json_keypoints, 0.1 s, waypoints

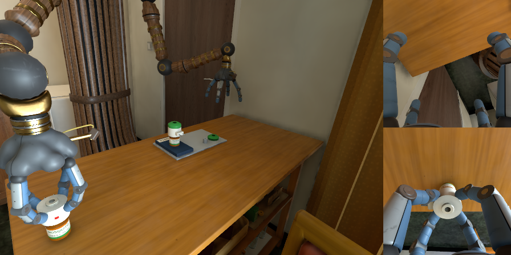R 525 -732 89, 0 0 -100, 40 -92 0, 49, tips 0 -33 178, 35 0 178, 0 35 178, -34 1 178. L 598 307 156, 0 0 -100, 0 -100 0, 195, tips 0 110 179, 110 0 179, 0 -110 179, -110 0 179. Base. Camera 953 -932 427, -39 85 -36, 90 43 4
{"right": {"points": [524.7, -731.5, 209.0, 511.4, -700.1, 89.0, 538.6, -763.0, 89.1], "thumb": [0.0, -33.0, 178.3], "index": [34.7, 0.2, 177.7], "middle": [0.4, 35.1, 178.1], "ring": [-33.6, 0.7, 178.2]}, "left": {"points": [598.5, 306.5, 275.6, 598.2, 198.8, 155.6, 598.4, 414.2, 155.7], "thumb": [0.0, 109.8, 178.8], "index": [109.7, 0.0, 178.8], "middle": [0.0, -109.8, 178.8], "ring": [-109.8, 0.0, 178.8]}, "base": [0.0, 0.0, 0.000]}

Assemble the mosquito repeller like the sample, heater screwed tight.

{"right": {"points": [524.1, -730.8, 202.1, 513.4, -706.0, 82.0, 534.9, -755.9, 82.1], "thumb": [0.0, -8.7, 165.0], "index": [1.3, 0.2, 158.9], "middle": [-0.1, 0.2, 157.8], "ring": [0.7, 0.2, 158.4]}, "left": {"points": [598.9, 305.1, 276.0, 598.6, 197.5, 155.9, 598.8, 412.9, 156.1]}, "base": [0.0, -0.2, 0.000]}
